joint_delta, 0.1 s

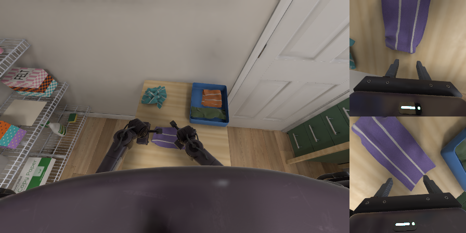R joints -6 11 -40 94 19 -73 -22, 382 -66 831, 21 -3 -98, 68 -72 17, 84. L joints -8 11 -17 95 -21 -72 -57, 414 141 834, 18 -3 -98, -97 13 -19, 48. Torso joints 896. Base. Camera 119 -2 1589, 49 -2 -87, -4 -100 0

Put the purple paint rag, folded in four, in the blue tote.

R512478488484551499550500 L505495511498492489496500 B500500500
